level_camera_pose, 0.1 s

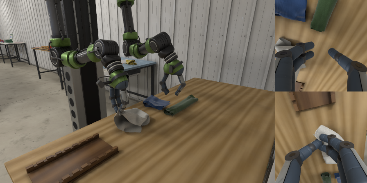R -73 294 622, 1 100 -1, -64 2 77, 0, tips 0 -7 145, 12 5 147, -12 0 146. L 159 280 773, -1 100 1, 88 1 -47, 30, tips 0 24 145, 12 -23 147, -12 -23 147. Base. Camera 1279, 0 34 94, 100 1 0
R482573406501600499436502577000t500500500i500500500m500500500 L540570443499600501588501453030t500500500i500500500m500500500 B500500500

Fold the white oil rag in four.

R479578402501600499438501578000t500516492i500485493m500490495 L537571440498600501589502454030
